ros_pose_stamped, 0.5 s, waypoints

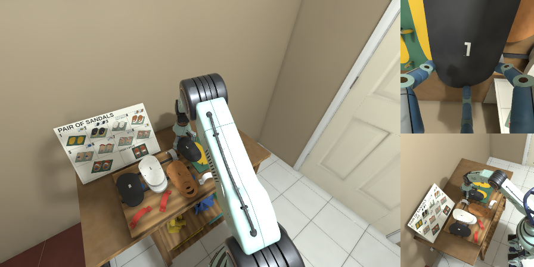R 526 -339 97, 22 -6 -97, 70 71 12, 85, tips 0 -70 144, 53 32 147, -17 9 147. Base. Camera 23 143 737, 46 -61 -65, -80 -60 0
pose: {position: {x: 0.5260, y: -0.3395, z: 0.0975}, orientation: {x: 0.382, y: 0.917, z: 0.015, w: 0.114}}
gripper: {position: 0.0847}
thumb: {thumb_x: 0.0000, thumb_y: -0.0699, thumb_z: 0.1445}
index: {index_x: 0.0528, index_y: 0.0320, index_z: 0.1472}
middle: {middle_x: -0.0172, middle_y: 0.0088, middle_z: 0.1466}
base: {forward: 0.0000, left: 0.0000, turn_left: 0.000}

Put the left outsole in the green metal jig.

pose: {position: {x: 0.5053, y: -0.3919, z: 0.0747}, orientation: {x: 0.388, y: 0.915, z: 0.013, w: 0.111}}
gripper: {position: 0.0699}
thumb: {thumb_x: 0.0000, thumb_y: -0.0631, thumb_z: 0.1455}
index: {index_x: 0.0457, index_y: 0.0230, index_z: 0.1474}
middle: {middle_x: -0.0170, middle_y: 0.0087, middle_z: 0.1465}
base: {forward: -0.0001, left: 0.0001, turn_left: 0.000}
